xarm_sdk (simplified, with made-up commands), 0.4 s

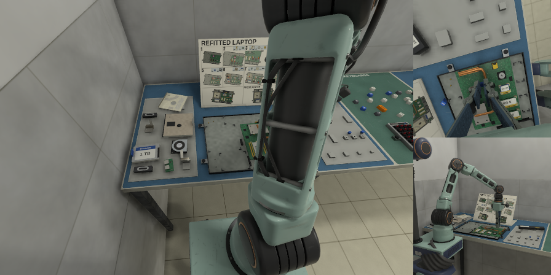R 391 -249 917, 0 -1 -100, -100 1 0, 10. Base. Head -6 52. Camera -5 127 1399, 61 -6 -79, -10 -99 0
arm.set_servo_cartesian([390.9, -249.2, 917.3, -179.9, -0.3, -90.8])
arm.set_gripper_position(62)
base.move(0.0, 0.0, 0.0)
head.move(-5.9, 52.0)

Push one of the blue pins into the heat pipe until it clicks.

arm.set_servo_cartesian([405.5, -157.1, 920.6, -180.0, 0.0, -90.7])
arm.set_gripper_position(0)
